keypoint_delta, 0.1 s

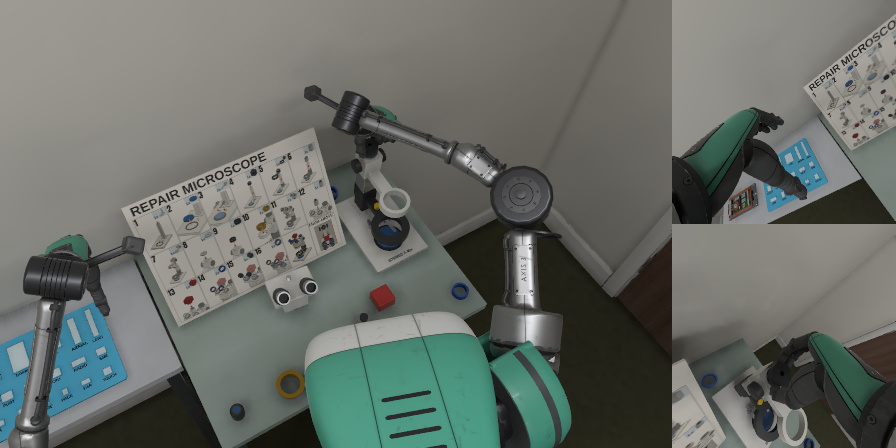R 90 991 838, 0 100 0, 60 0 80, 37, tips 16 21 124, 24 74 125, 6 73 125, -10 42 57, -22 41 51. L -380 888 459, 0 100 0, 48 0 -88, 96, tips 15 12 123, 21 -106 124, 4 -106 125, -13 -107 122, -28 -104 102. Base. Camera 1229, 2 84 54, 100 -2 0

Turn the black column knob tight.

R500500499524500486478500516t500499500i500501500m500501500r500500500l500500500 L501500500 B500500500
